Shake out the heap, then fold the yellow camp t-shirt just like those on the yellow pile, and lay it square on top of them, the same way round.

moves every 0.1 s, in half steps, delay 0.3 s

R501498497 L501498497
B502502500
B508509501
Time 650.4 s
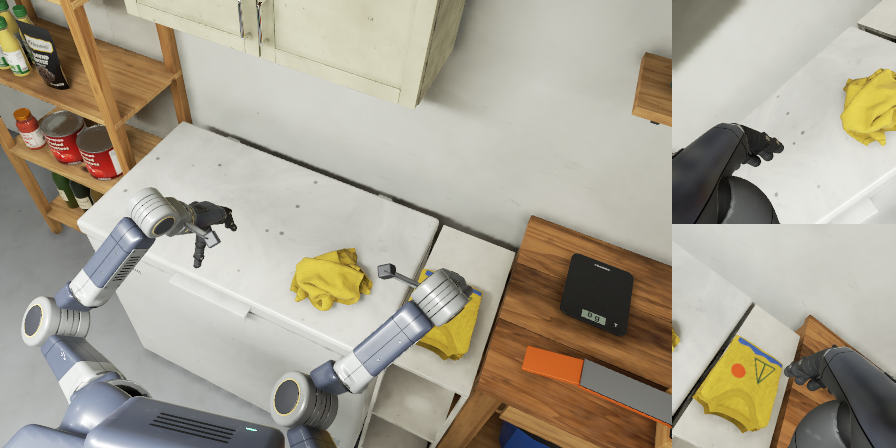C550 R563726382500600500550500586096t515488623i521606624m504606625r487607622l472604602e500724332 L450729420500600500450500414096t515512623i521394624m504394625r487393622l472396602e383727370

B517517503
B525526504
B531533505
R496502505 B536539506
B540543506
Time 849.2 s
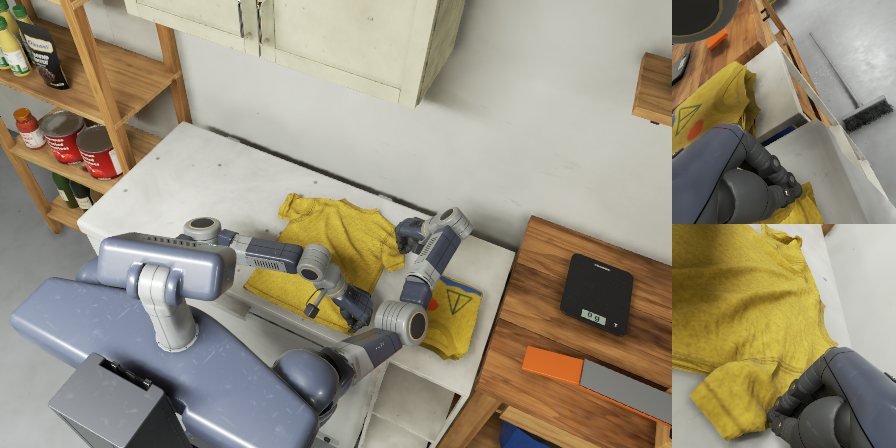C550 R568799471501600500431500572000t513545623i520550625m503547625r488547621l472549609e551755388 L530799410500600500405500531000t514450623i522450626m506451625r488453621l472451609e435762448

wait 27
R493494497 L497494502
R493482497500500500500 L495488503
R492476498 L494484501
R490472499 L493482500501500502500
R488474500 L491484501
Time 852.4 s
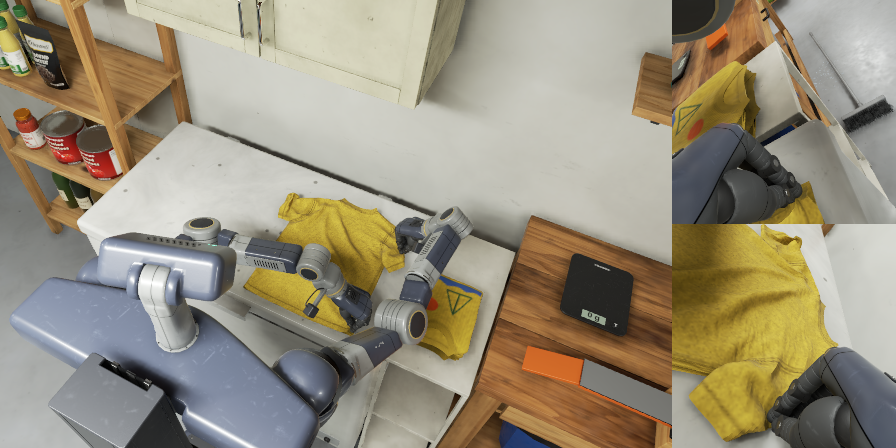C550 R568799471500600499431500572000t513545623i521550625m503547625r488547621l472549609e551754388 L529799410500600500405500531000t514450623i522450626m506451625r488453621l472451609e434762448

R488476503 L489484502m499510495
R484478505 L488486503
R483480506t502499501i500499500m501502500r500502500l500501500 L489488505
R488488503i501500500m501503500r500504500l500504500 L492492503t502507501i499499500m502498500r500496500l500496500
R493494500m501503500
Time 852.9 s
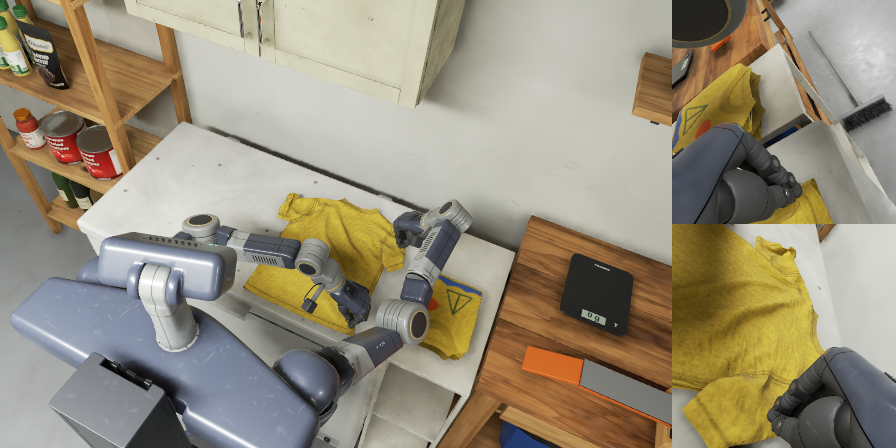C550 R566792471500600500431500572000t513545623i521550625m503547625r488547621l472549609e552753388 L528795411499600500405499531000t514450623i522450626m504451625r488453621l472451609e434761449

Rt501505498i500497498m500501499 Lm502498500
Rt501505498 Lt502499499i500504499m501500500
Rt501502499i499498499 Lt501497498
Rt501503499i499497499 Lt501502500i500502500m499499501
Lt500503501m499498501
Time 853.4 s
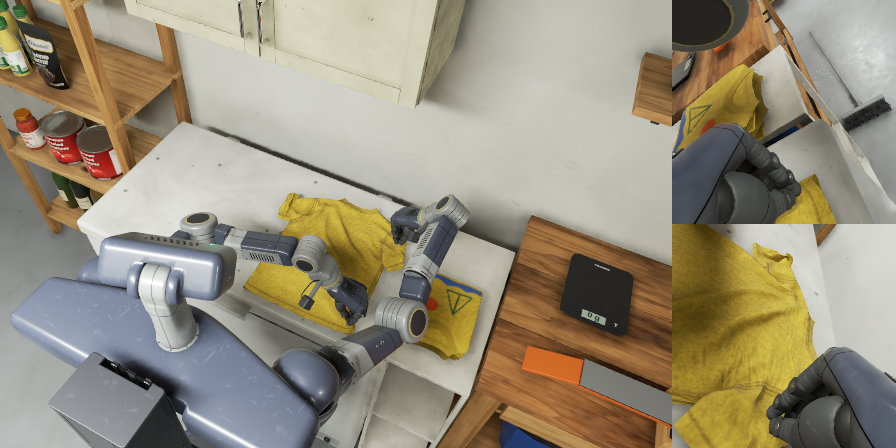C550 R564790472500600500431500572000t514543625i522552626m504550625r488551621l472552609e551753389 L526793411499600500405499531000t513453623i522448626m504451625r488450621l472448609e433760450

Lt500504501i500499500
Lt500504500
Ri500497499 Lm499497501
Lt500503500
Lt500500499i502498501m499498501
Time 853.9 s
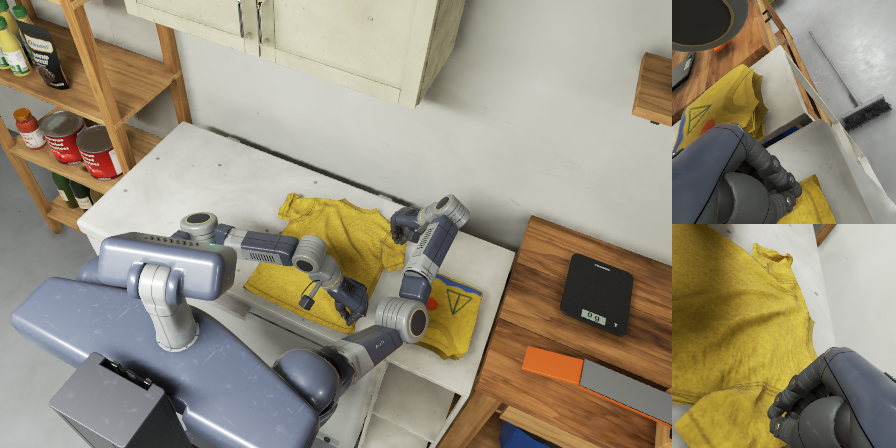C550 R564790472500600500431500572000t514543624i521552626m504550625r488551621l472553609e551752389 L526793411499600500405499531000t513454623i522450626m503451625r488450621l472447609e433760450

R498500497t501500499i500500499m500502500r500503501l500503500 L497498499t501502500i501494502m499498500r500497501l500497500
Rt500490500i501509501m500510501r500508500l499506500 L497498499501502497500t501511501i502487502m500491500r500489501l499493501
R501500497t500481500i500514501m500514501r500512500l499516500 L497498502t501520501i500480501m500485500r500483501l499486501
R501502497t500481500i500515500m501515500r500516500l500512500 L497500502499502498500t501519501i501483501r499488500l500487500
R501506497502500499500t500488500i499511499m501511500r500511500l500510500 L497500502499502498500i500487500m500491500r500494499
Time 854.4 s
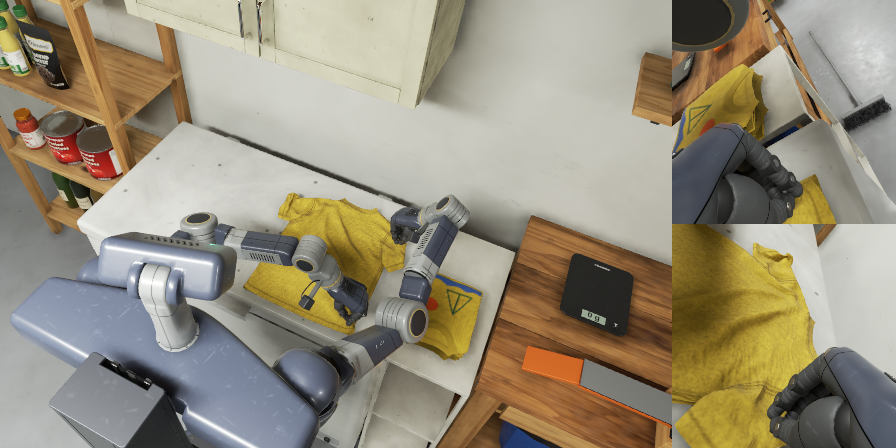C550 R564790472500600500431500572000t514543624i522553625m503551625r488552622l472554609e551753389 L526793411499600501405499531000t512457622i523448626m502447626r488448622l472446609e433760450

R501508497r500507500l501507500 L496500500499504498500t501505501i499494499m501495500r500495499l501493499
R501508497m500503500 L497500499498504497500i498499498
R501508497t501500501i499500500 L497502499m501498499
R498510497i500499500 L496504500t501499500
R496510498 L497506499502502499500t501499500m501500499
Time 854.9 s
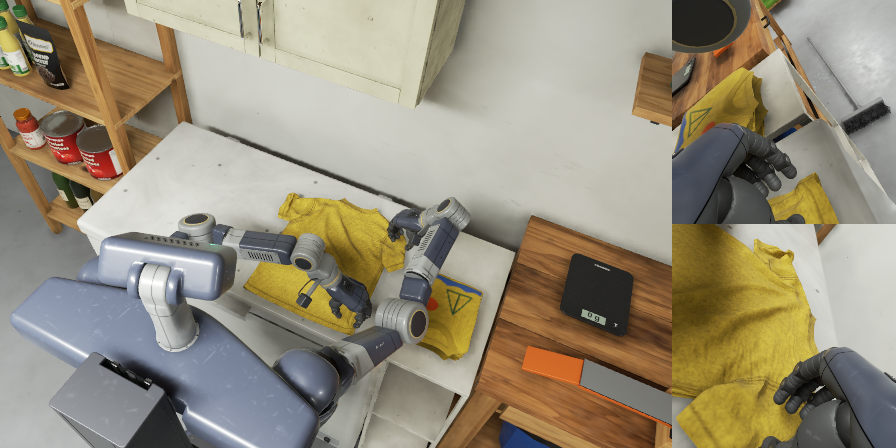C550 R565792472500600500431500572031t514524624i521570625m504569625r487569622l472570609e551753389 L526793412501600500406502534032t514477624i523429627m502431626r487432621l472430609e432761450

R496512498 L497510499t501498501i499501500
R496514498 L497512499
R496516498 L497514499
R497514499 L499516498
R497512499 L499514498
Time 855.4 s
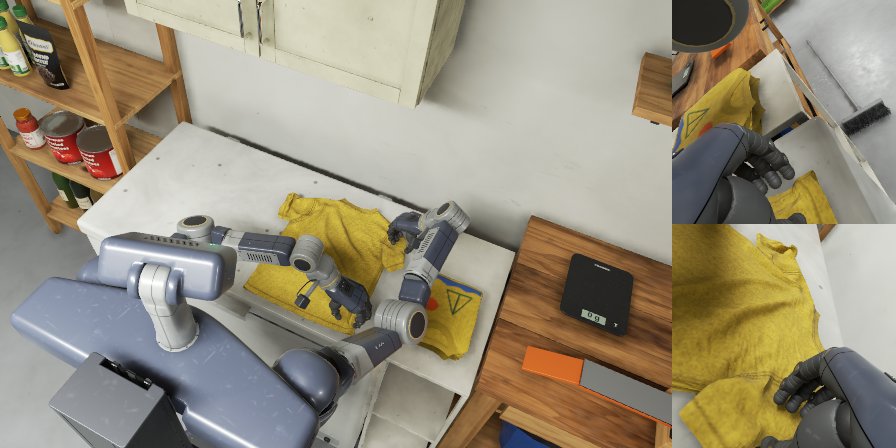C550 R565795472500600500431500572030t515524625i521569625m504570625r487570622l472572609e551754388 L526795412503600500406502535031t515476624i521430626m504430625r487430621l472428609e430763450

R496508498 L497508499
L497504499
R498500497
Lt500501499
hold
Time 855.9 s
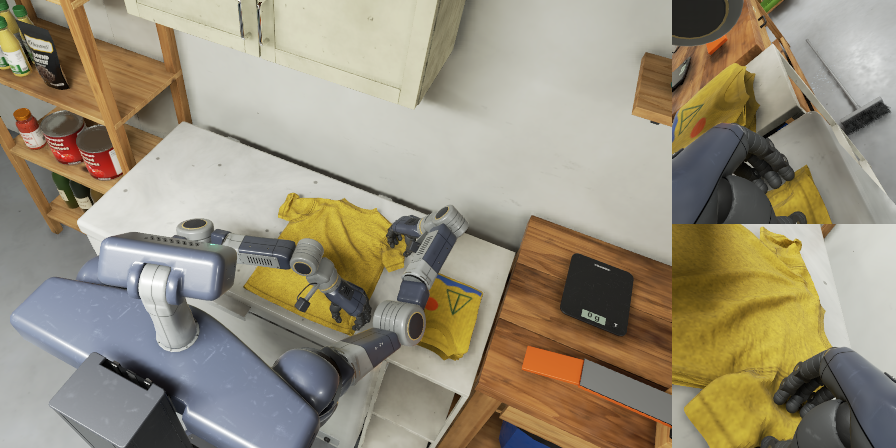C550 R565799472500600500431500572030t515524625i521569625m504569625r487570622l472572609e550756388 L526799412503600500406503535030t515475625i521431626m504430625r487430621l472428609e430765449

hold
R496502498
Ri500501500 L499502498
R498504497
L497504499t501501501
Rm499501501
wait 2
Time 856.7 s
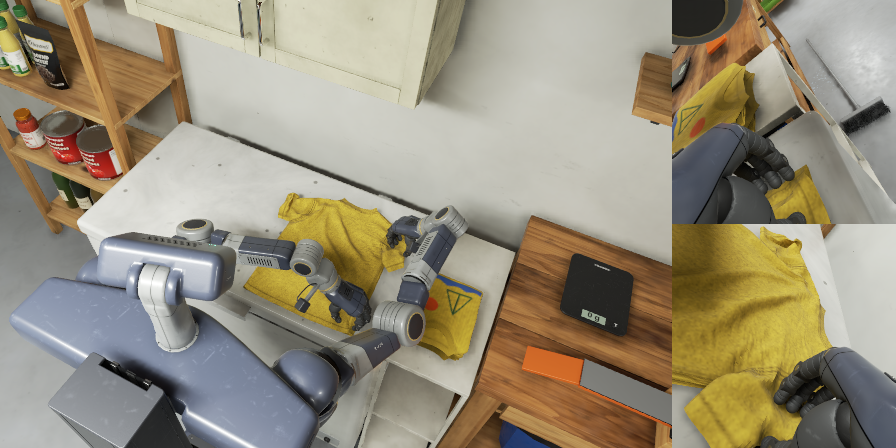C550 R565799472500600501431500572030t515524625i521569625m504569625r487570622l472572609e550756388 L526799412503600500406503535030t515476624i521431626m504430625r487430621l472428609e430765449

Rt500503500i500500501m500499501r500498500l500498500 Lt501500500i500503499m500501500r500501500l500502500
R499506498t500507499i500496500m500495500r500495500l500495500 Lt501496500i500506500m500505500r500504500l500505500
Ri500495500 L499504498
Rt500506500i500494500m500495500r500495500l500495500 L499502498t500496500i500504500m500505500r500504500l500505500
Ri500495500m500496500r500495500l500495500 Lt500496500i500506500m500505500r500504500l500505500
R500508496t500503500i500495500m500496500r500495500l500495500 L499504498t500496500i500506500m500505500r500504500l500505500
Rt500505500i500495500m500496500r500495500l500495500 Lt500496500m500505500r500504500l500505500
Rt500505500i500495500m500496501r500495500l500494500 Lt501496500i500506500m500505500r500504500l500505500
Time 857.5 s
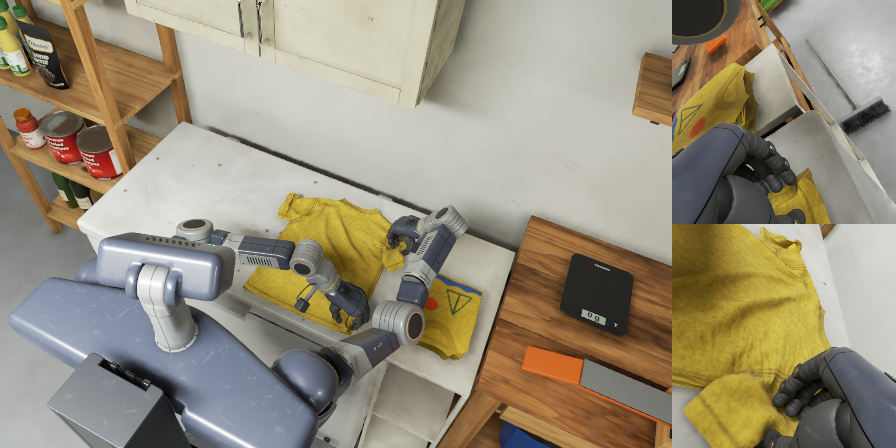C550 R565799472500600501431499572019t515530624i521565625m504564625r487565622l472567609e550756389 L526799412503600500406502535022t515473624i521436626m504435625r487434621l472433609e430765449

Rt500505500i500495500m500496501r500495500l500494500 Lt501495500i500506500m500505500r500504500l500505500
Rt500505500i500495500m500496500r500495500l500494500 Lt501495500i500506500m500505500r500504500l500505500
Rt500506500i500495500m500495500r500495500l501494500 Lt501495500i500507499m500505500r500504500l500505500
Rt499506500i500494500m500495500r500495500l501494500 Lt500495500i500507499m500506500r500504500l500505500
Rt499508499i500493499m500495500r500494500l500494500 Lt500494500m500506500r500505500l500505500
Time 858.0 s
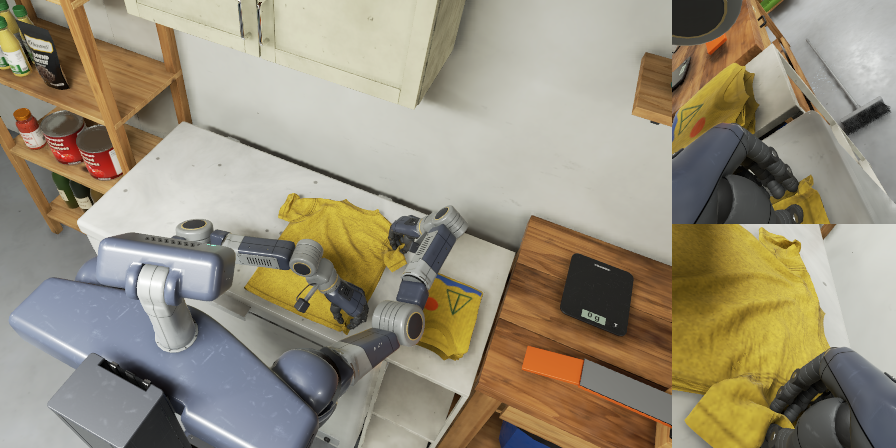C550 R565799472500600501431499572007t515536625i521558626m504558625r487557622l472559609e550756389 L526799412503600500406503535010t514468624i521444626m504442625r487440621l472441609e430765449

Rt499506499i500492499m501494500r500494500 L500502500t500493500m500506500r500505500l501505500
Rt500504499i500497499m501494500 L500504500t501494499i500503499m500502499r500507500
R500508496t500513495i499492497m501497498 Lt502481494i499510496m501506497r500506500
Rt502527490i498487495m500495497 Lt504469487i498516493m501510495l500501500
Rt503538483i498482492m500493495 L499504498t504464483i497519491m501511494
